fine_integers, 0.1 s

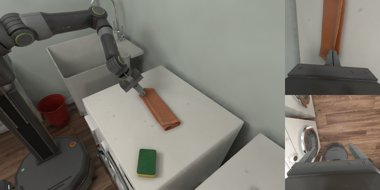R 599 27 99, 0 0 -100, 0 -100 0, 110. L 351 626 43, 31 45 -84, -12 -86 -50, 2. Camera 917 279 627, -63 39 -67, 56 83 -5
59912,2730,9861,31394,-11,-25,11000,35095,62640,4285,-25988,2687,-3802,190

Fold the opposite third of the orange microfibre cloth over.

59936,2686,9857,31394,-12,-32,11000,35269,62393,5148,-26711,2644,-3788,8
